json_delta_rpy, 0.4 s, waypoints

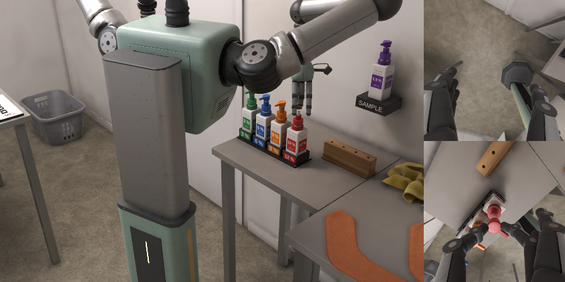R 429 -214 1086, 0 0 -100, -89 -45 0, 20, tips 0 -20 145, 23 80 145, 0 18 146, -23 79 145. L 442 427 1157, 0 0 -100, 0 -100 0, 126, tips 0 76 145, 23 -74 147, 0 -74 147, -23 -74 147. Base. Camera -917 -717 1720, 74 47 -48, 53 -85 -3

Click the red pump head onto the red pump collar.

{"right": {"position": {"x": 0.3, "y": -0.5, "z": -5.3}, "rotation": {"roll": 0.0, "pitch": 0.1, "yaw": 0.1}, "grip": 0.04, "thumb": {"thumb_x": 0.0, "thumb_y": 13.5, "thumb_z": -5.3}, "index": {"index_x": 0.0, "index_y": 0.1, "index_z": -0.1}, "middle": {"middle_x": 0.0, "middle_y": -22.0, "middle_z": -9.0}, "ring": {"ring_x": 0.0, "ring_y": -0.1, "ring_z": 0.1}}, "left": {"position": {"x": -0.3, "y": -0.3, "z": 0.3}, "rotation": {"roll": 0.0, "pitch": -0.1, "yaw": 0.0}}, "base": {"forward": 0.1, "left": 0.0, "turn_left": 0.0}}
